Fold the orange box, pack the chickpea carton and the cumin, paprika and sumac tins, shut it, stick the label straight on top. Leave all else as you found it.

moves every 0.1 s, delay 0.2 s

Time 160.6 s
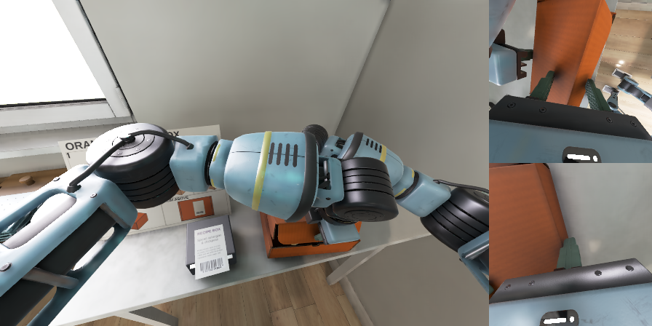C541 R541613334501600497491503600000e599567286 L543596302507595530512529405060e463540293 E500541

L500513497504499501500
L501512494
L501510490495500499500
R502497501 L501507484489501498500
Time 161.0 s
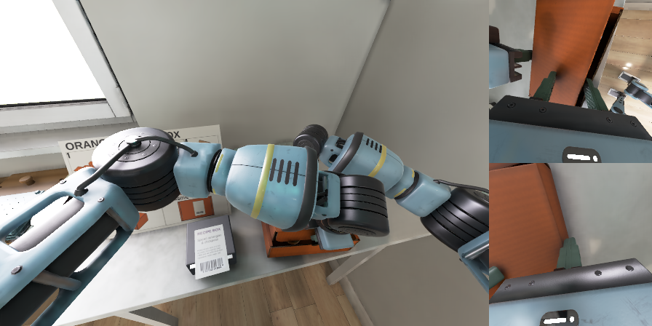C541 R541613334501600497491503600000e599567286 L543601303507593537512536408054e464542293 E500541

R511482504 L502507481484502498500
R521467507500500500520 L503508481482502498510e496512501
R525469508 L502508486482502499500
R524479507 L501507491484502499500
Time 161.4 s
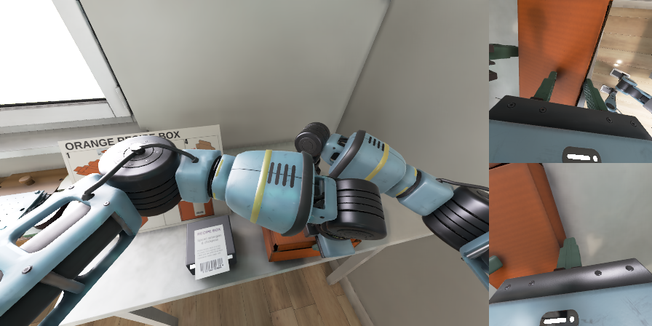C541 R543610335501600497491503600000e601565286 L544604298508596525511524404052e463546293 E500541

R523485507 L501508496489501499500
R522484507500500500510e511485496 L500504498494500499500
R520483504501499500500e513483495 L499489499
R515482500503498500500 L494475501499500500460
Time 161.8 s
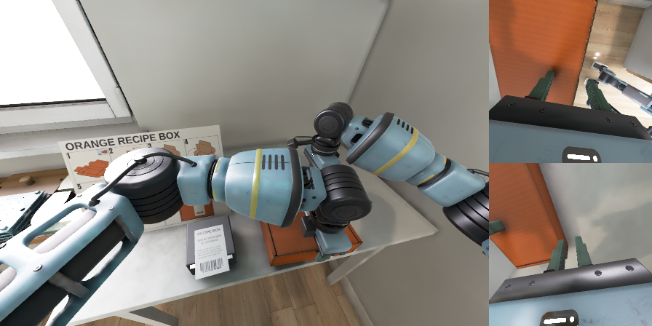C541 R554599338501600497491503600020e605559285 L544608294510599503509502400063e461551293 E500541

R506484495508496500500 L478476506500500501460
R497485491512494500500 L462484509500500502460
R491487488514493500500 L455488510500500503500e461489507
R489487486514493501500 L455488509501500503500
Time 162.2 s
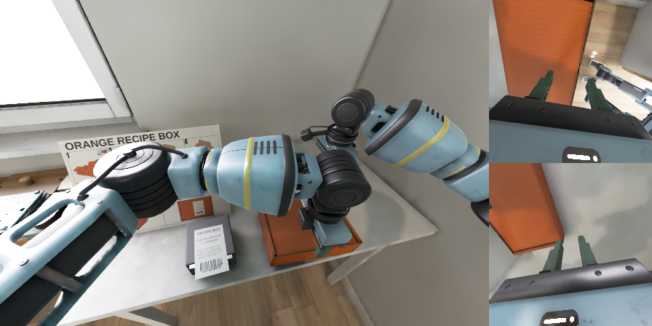C541 R560591338501600503487497599030e611554282 L540600295510599501509500400063e457548295 E500541

R489486485514493501500 L455488510501500504460
R489488486513494500500 L455489510500500504467
R493492492508496500500 L455488510500500503500
L455488510500500503500
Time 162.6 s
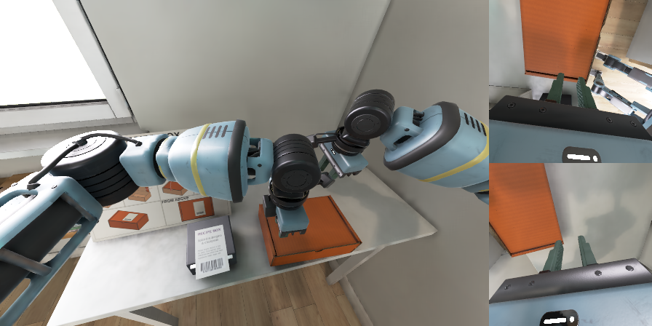C541 R556586333498597524477476594030e618554276 L520595299506600503509502400019e439545297 E500541

L455488510500500503500e462489495
L459489510501500503500
R500499500 L474493506
L492497502500500501500
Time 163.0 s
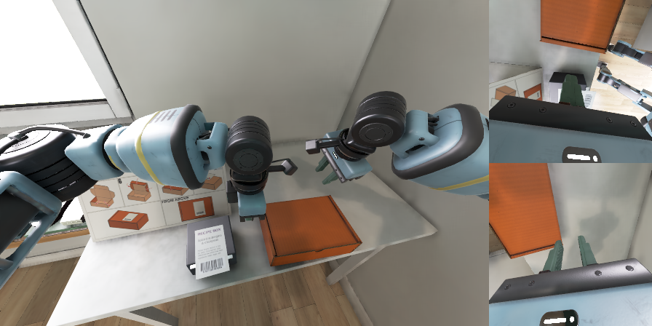C541 R554584330497595531474469591030e619553275 L500590303502600503509503400000e422541296 E500541

hold
L501501500
hold
B498503500
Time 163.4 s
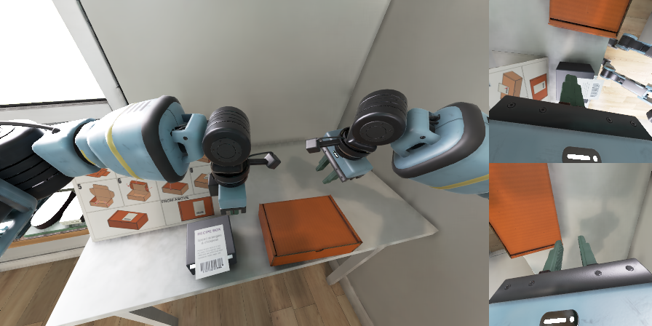C541 R554583330497595531474469591030e619553275 L493588305500600504509504400000e417539295 E500541

B495510500
B491517500
B488523500
B485528500
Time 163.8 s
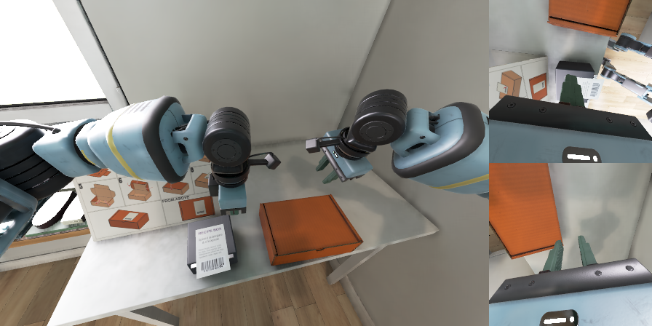C542 R554584330497595531474469592030e618553275 L493588305500600504509504400000e416539294 E500541

B483532500
B482533500
B483532500
B484530499
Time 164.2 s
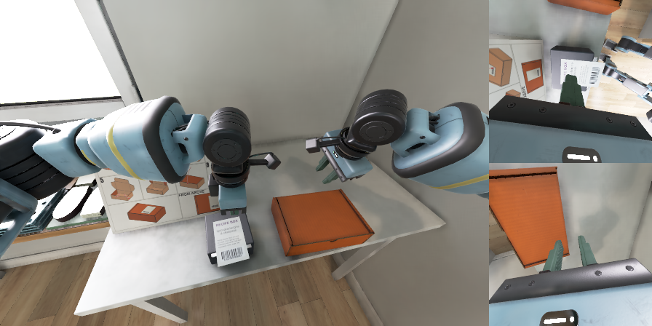C541 R554584330497595531474469592030e617553274 L493588305500600504509504400000e415539294 E500541

B486527499
B488523500
B491517500
B495510500
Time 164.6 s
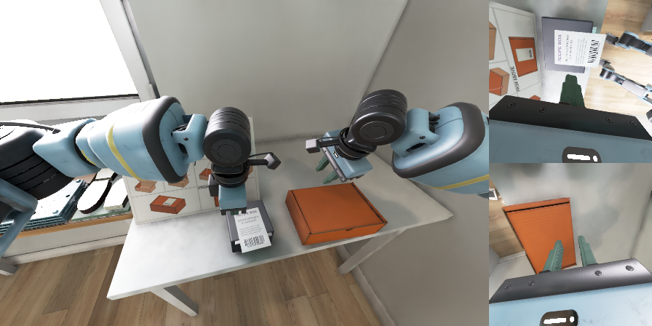C541 R554583330497595531474469592030e618553274 L493588305500600504509504400000e416539294 E500541

B498503499
B499500493
B498500484
B497502473
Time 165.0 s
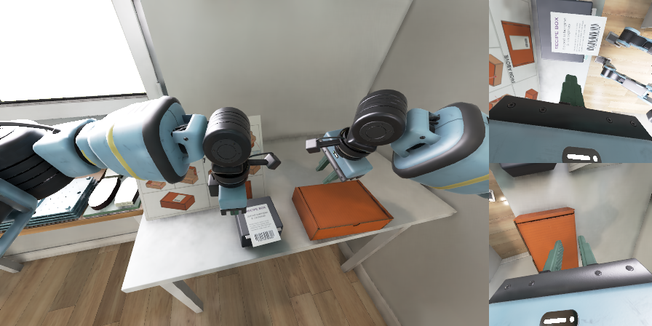C541 R554583330498595531474469592030e620553275 L493588305500600504509504400000e417539295 E500541

B495503463
B494504454
B493504446
B492505438
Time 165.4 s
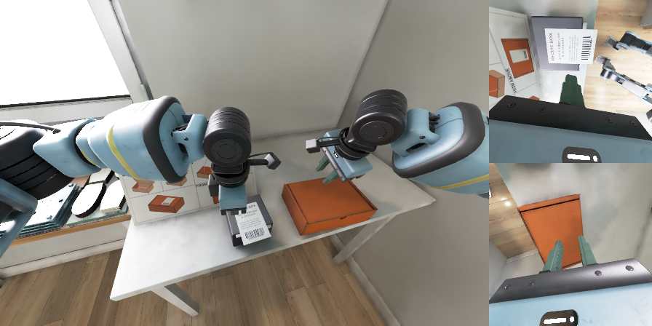C541 R554583330497595531474469592030e619553275 L493588305500600504509504400000e417539295 E500541

B492506432
B491506428
B491506424
B490506422
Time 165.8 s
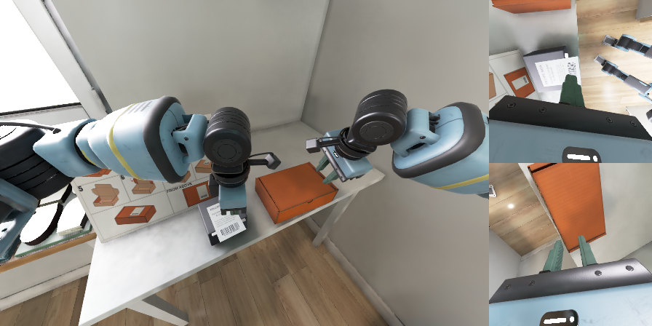C541 R554583330497595531474469591030e619553275 L493588305500600504509504400000e417539295 E500541

B490506421
B491506423
B491506424
B491506427
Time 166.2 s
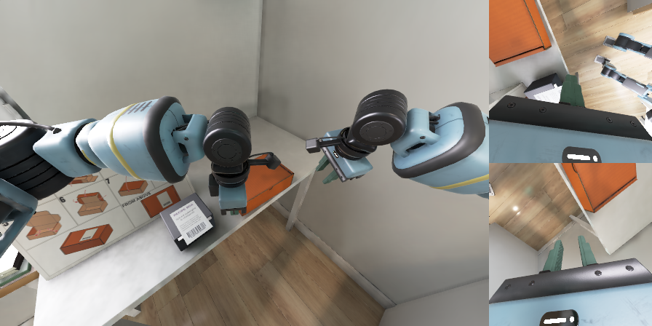C541 R554583330497595531474469591030e619553275 L493588305500600504509504400000e417539295 E500541

B492505432
B492505437
B493504445
B494503453
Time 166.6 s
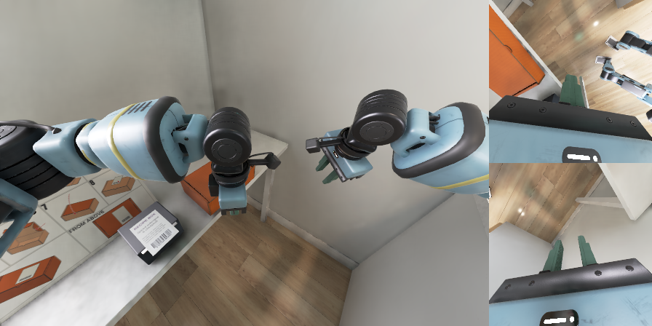C541 R554583330497595531474469591030e621553272 L493588305500600504509504400000e419539296 E500541

B495503462
B497502471
B498501482
B499501492
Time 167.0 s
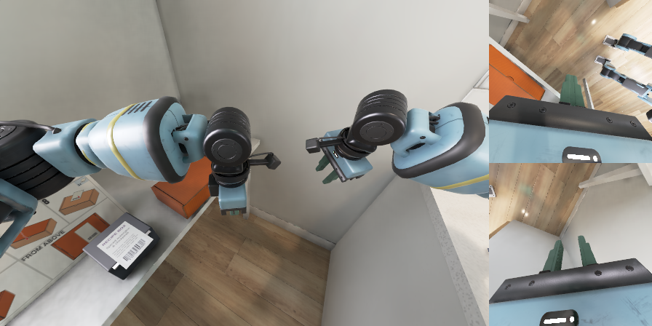C541 R554583330497595531474469591030e619553275 L493588305500600504509504400000e417539295 E500541

hold
hold
hold
hold
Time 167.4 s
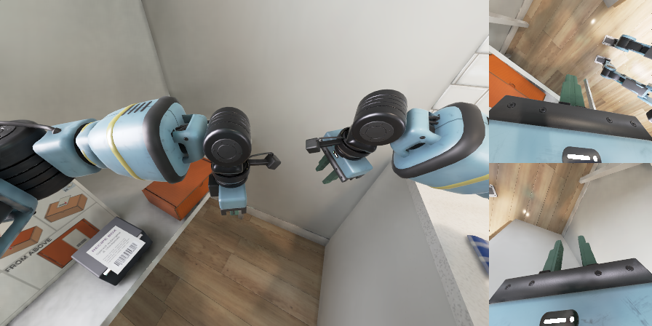C541 R554583330497595531474469591030e619553275 L493588305500600504509504400000e417539295 E500541

R477496493502497502500 L478502507499492499500
R454492486505494504500 L456503515498485499500
R444491484506492505500 L447504518498482498500
R445491484505492506500 L448504518498482498500
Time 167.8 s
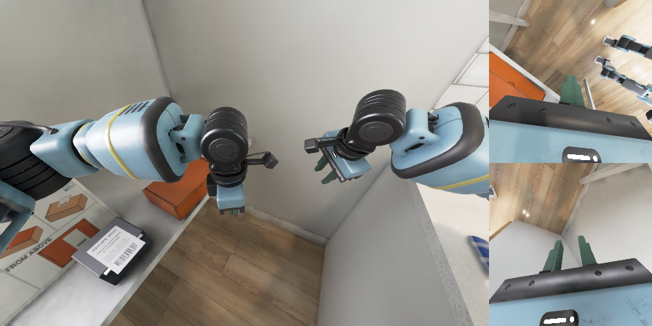C541 R550583329495595532473468591030e617553276 L489588306500600503514503401000e412540294 E500541

R448491484505492506500 L451504517497482499500e461502480
R448491484506492505500 L450504517497482499500e465500479
R447491483505493505500 L449504518498482499500
R446491483505493505500 L449504518498482499500
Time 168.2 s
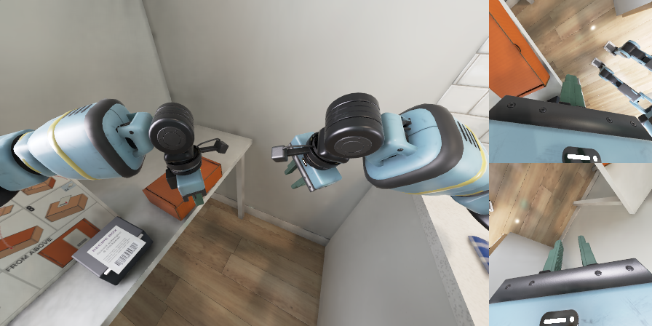C541 R527579322484591539465458584030e607554284 L467590314503600500540499408000e394542286 E500541

R447492483505492505500e464497516 L450504517498482499500
R447492483506492506500e464496514 L450504517498482499500
R448496482506492506500 L450504518497482499500
R448502481506491506500 L450504518497482499500
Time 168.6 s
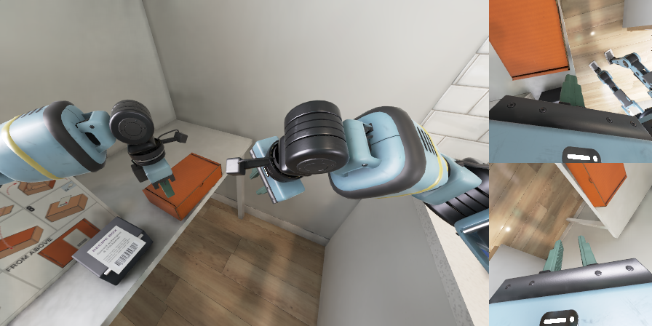C541 R506576315474587543460450577030e591554292 L447592321505600498561495421000e381544276 E500541

R451509480507490507500 L450504518498482499500e487499486
R455515479508488508500 L453503517499483499500
R458521478509487509500 L471501510499490500500
R460526478510487510500 L491501503
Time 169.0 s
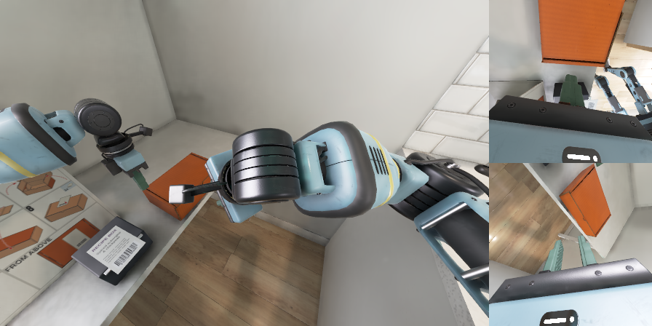C541 R481575305459578547455438564030e576556296 L422593329508600495582490444000e374545269 E500541

R463530477510486510500
R464532476510486509500 L501500500501500500500
R463533475510486509500
R463532476509487509500 L500500500500500500500
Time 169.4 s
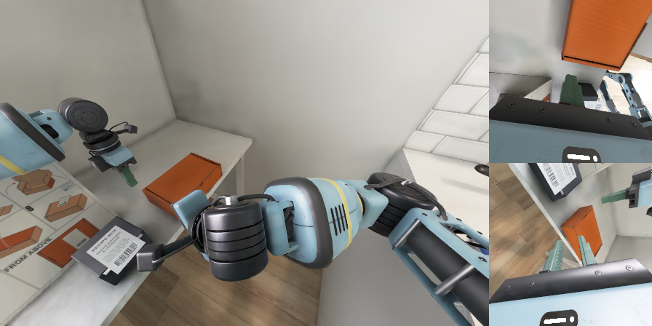C541 R463586295439564546454424545030e568567294 L414594332509599494587489452000e373545267 E500541

R464532476509487509500
R467531477509487509500
R480520485506492506500
R494507495502497502500
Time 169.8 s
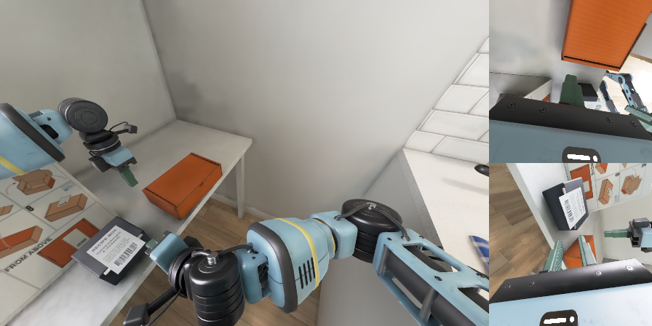C541 R448598286424550541458414527030e561582289 L415594332509599495587489452000e373545267 E500541

hold
hold
hold
hold
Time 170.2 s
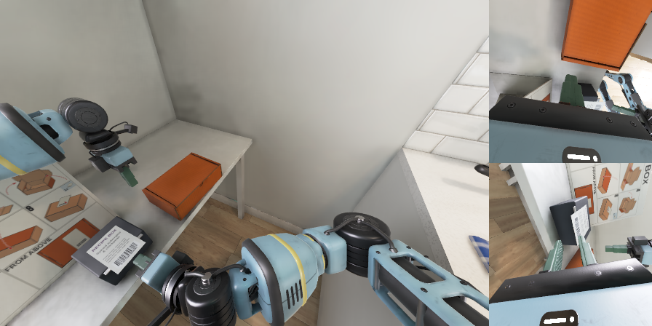C541 R441605280417542537462409517030e560587286 L415594332509599495587489452000e373545267 E500541

R484503509
R469505516e474493501
R470503514 L499500500
R480501509
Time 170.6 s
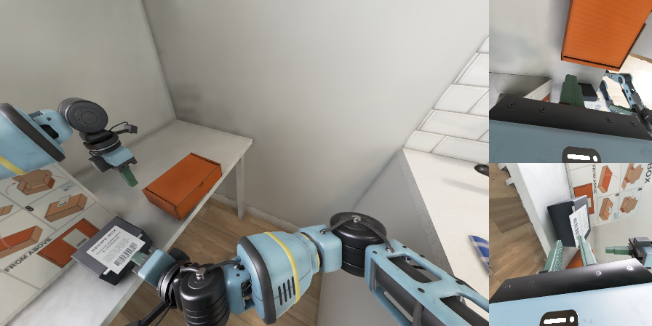C541 R436606283417542537462409517030e557587286 L415594332509599495587490452000e372545267 E500541

R490500504
R496500502
hold
hold
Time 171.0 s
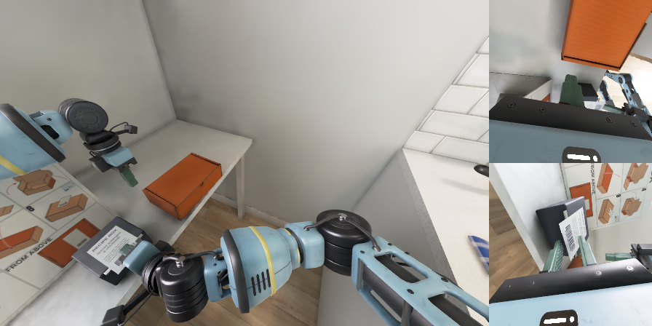C541 R429606286417542537461409517030e549585286 L415594332509599495587489452000e372545267 E500541

R500500500500500500470
hold
hold
hold
hold
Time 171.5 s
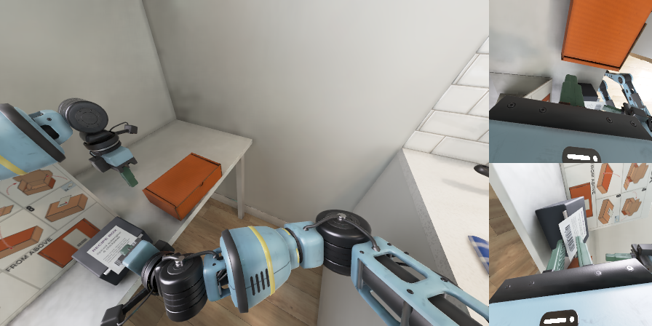C541 R429606287417542537461409517015e549585286 L415594332509599495587489452000e373545267 E500541

hold
R503506499
R511497495
R520485491
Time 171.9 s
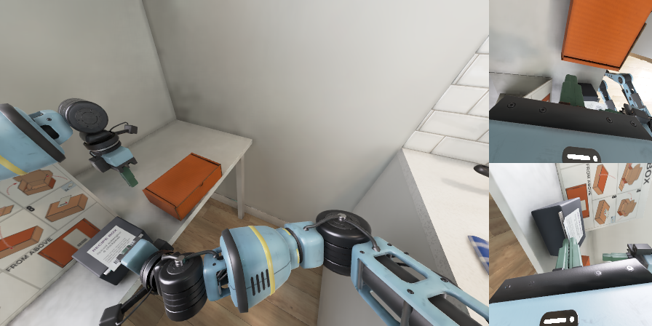C541 R428605287416540537464408516000e549585286 L415594332509599495587489452000e372545267 E500541

R527470488
R525464489
R520464491
R516467497
